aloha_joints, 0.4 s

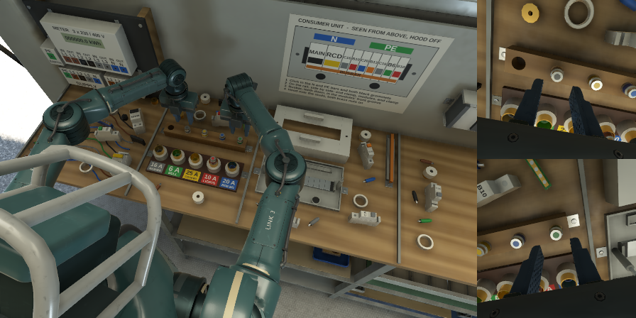R joints 88 8 -95 46 -88 84 -142, 609 -87 103, 1 0 -100, 0 -100 0, 35. L joints 89 11 -99 48 96 -82 37, 609 106 103, 0 0 -100, 1 -100 0, 35. Torso joints 379. Base. Camera 26 -244 943, 49 14 -86, 25 -97 -1
[1.558, 0.191, -1.730, 0.835, 1.673, -1.438, 0.647, 0.32, 1.529, 0.147, -1.661, 0.810, -1.540, 1.467, -2.481, 0.32, 0.379, 0.000, 0.000, 0.000]

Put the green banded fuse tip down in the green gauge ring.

[1.542, 0.186, -1.731, 0.825, 1.666, -1.426, 0.643, 0.32, 1.514, 0.140, -1.665, 0.791, -1.545, 1.454, -2.491, 0.32, 0.379, 0.000, 0.000, 0.000]
